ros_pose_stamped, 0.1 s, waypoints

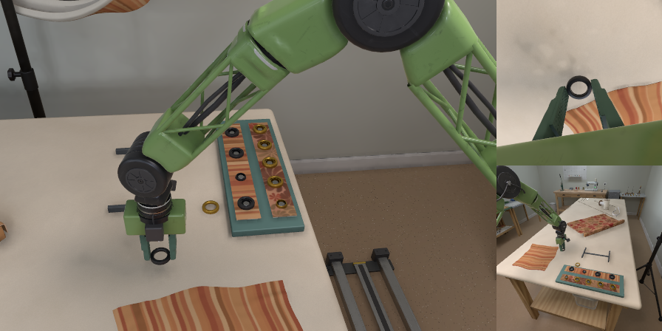R 843 264 45, 0 0 -100, -85 -53 0, 41. Base. Camera 419 741 784, 34 -70 -62, -88 -47 4
pose: {position: {x: 0.8428, y: 0.2643, z: 0.0452}, orientation: {x: -0.875, y: 0.483, z: -0.002, w: 0.001}}
gripper: {position: 0.0405}
base: {forward: 0.0000, left: 0.0000, turn_left: 0.000}

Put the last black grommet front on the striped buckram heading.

pose: {position: {x: 0.8402, y: 0.2192, z: 0.0519}, orientation: {x: -0.847, y: 0.531, z: 0.000, w: 0.001}}
gripper: {position: 0.0335}
base: {forward: 0.0003, left: -0.0005, turn_left: 0.000}
